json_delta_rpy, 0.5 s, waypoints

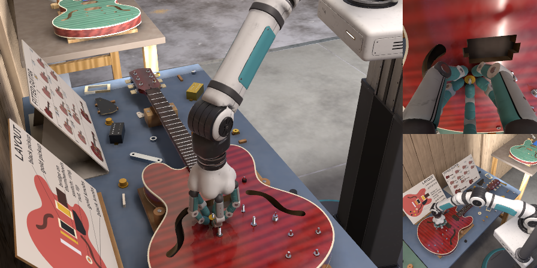R 578 438 79, 0 0 -100, -68 73 0, 22, tips 0 -19 147, 18 -6 147, 11 15 147, -11 15 146, -18 -6 146. Base. Camera 691 1169 802, -11 -82 -56, -99 15 -3

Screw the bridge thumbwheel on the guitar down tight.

{"arm": {"position": {"x": 0.1, "y": 0.6, "z": 0.1}, "rotation": {"roll": 0.3, "pitch": -0.1, "yaw": -20.5}, "grip": 0.09, "thumb": {"thumb_x": 0.0, "thumb_y": 4.0, "thumb_z": -0.5}, "index": {"index_x": -6.3, "index_y": 2.2, "index_z": -2.1}, "middle": {"middle_x": -3.2, "middle_y": -4.1, "middle_z": -1.8}, "ring": {"ring_x": 3.2, "ring_y": -4.2, "ring_z": -1.5}, "little": {"little_x": 4.4, "little_y": 1.8, "little_z": -1.8}}}
